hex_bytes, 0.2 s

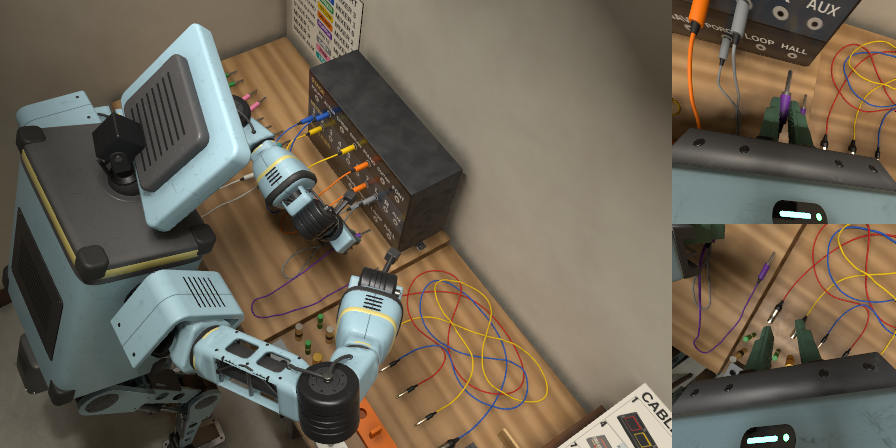R 150 1344 669, 7 93 37, 97 1 -23, 30. L 111 1394 856, 48 82 31, 53 0 -85, 12. Base. Camera 1519, 4 84 54, 100 -5 0

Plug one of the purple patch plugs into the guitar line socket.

800800800800800800BAA93F71861F8038037F4FFF800800800
